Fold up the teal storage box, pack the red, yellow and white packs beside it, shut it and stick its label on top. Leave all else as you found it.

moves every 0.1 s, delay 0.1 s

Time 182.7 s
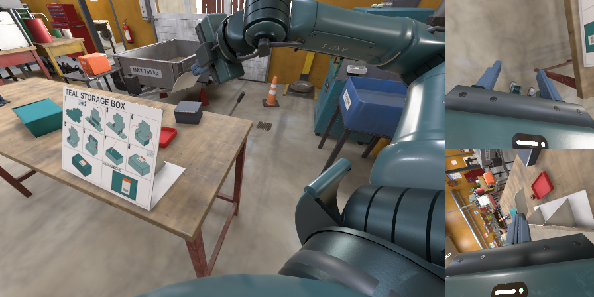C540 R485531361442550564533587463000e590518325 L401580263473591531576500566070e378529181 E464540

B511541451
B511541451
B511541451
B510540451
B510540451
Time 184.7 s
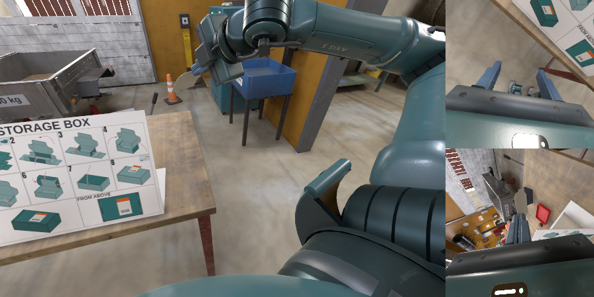C540 R485531361442550564534587463000e591518325 L401580263473591531576500566070e378529181 E464540

B504520476
B504518479
B504515482
B503512485
B502510488
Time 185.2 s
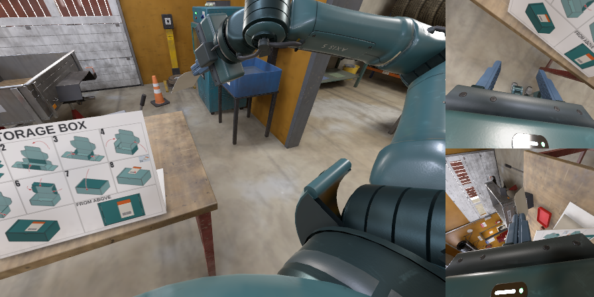C540 R485531361442550564534586463000e591518325 L402580263473591531576500566070e378529181 E464540

B501508491
B501505494
B501503497
hold
B500501500
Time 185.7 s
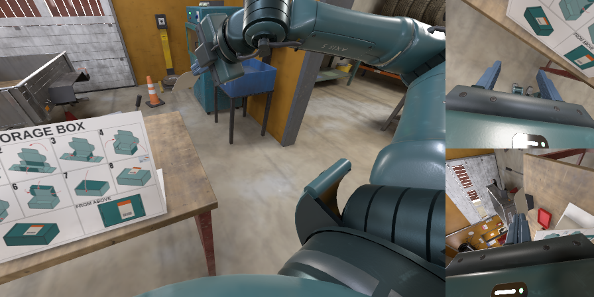C540 R485531361442550564534586463000e590518325 L401580263473591531576500566070e378529181 E464540

B500503499
B501505498
B502507498
B502508498
B502509498
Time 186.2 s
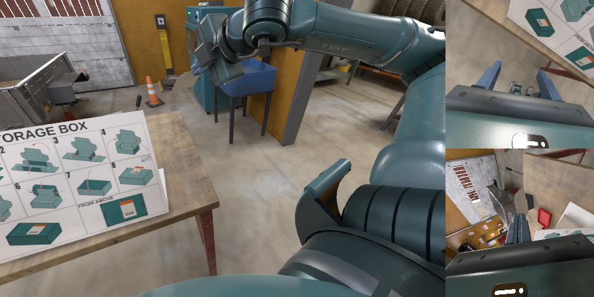C540 R485531361442550564534586463000e590518325 L401580263473591531576500566070e378529181 E464540

B502511497
B502513496
B503514496
B503515496
B504517496
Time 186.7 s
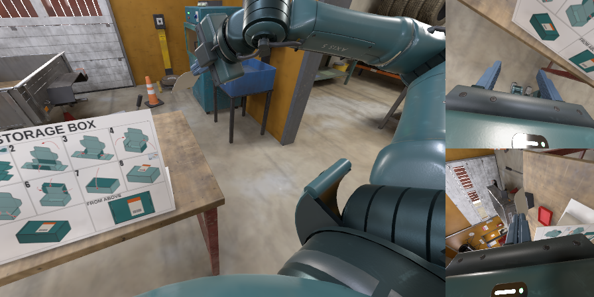C540 R485531361442550564534587463000e590518325 L401580263473591531576500566070e378529181 E464540

B504519495
B504520495
B504521494
B505523494
B505524493
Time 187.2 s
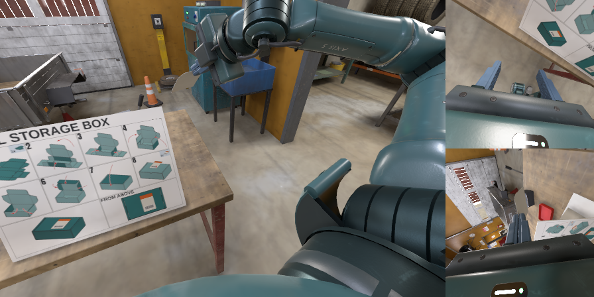C540 R485531361442550564533587463000e590518325 L401580263473591531576500566070e378529181 E464540

B505525493
B505526493
B506528493
B506529492
B507530492
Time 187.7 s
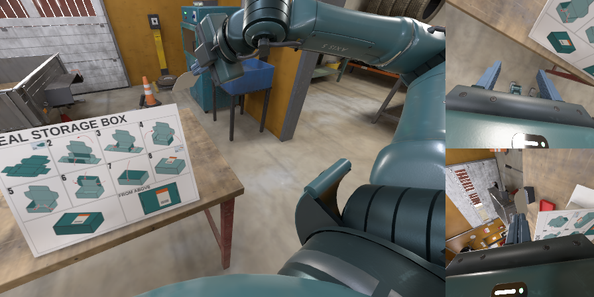C540 R485531361442550564534587463000e590518325 L401580263473591531576500566070e378529181 E464540

B507531492
B507532491
B507533491
B507534491
B507535491
